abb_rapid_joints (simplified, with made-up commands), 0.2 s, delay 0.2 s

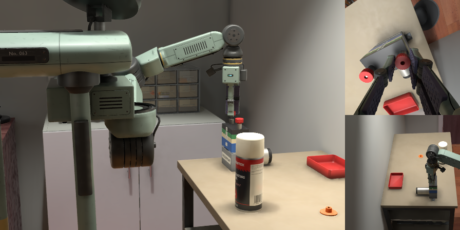R joints -90 112 69 95 65 108 -166, 595 282 185, 0 0 -100, 45 89 0, 24. Torso joints 598. Base. Camera 93 -1206 486, 20 96 -20, 98 -20 -1
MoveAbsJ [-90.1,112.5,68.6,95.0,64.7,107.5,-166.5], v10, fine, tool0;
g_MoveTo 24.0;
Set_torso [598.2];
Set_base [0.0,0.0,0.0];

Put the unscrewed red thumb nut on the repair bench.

MoveAbsJ [-89.1,111.6,66.5,93.7,65.5,110.2,-166.8], v50, fine, tool0;
g_MoveTo 0.3;
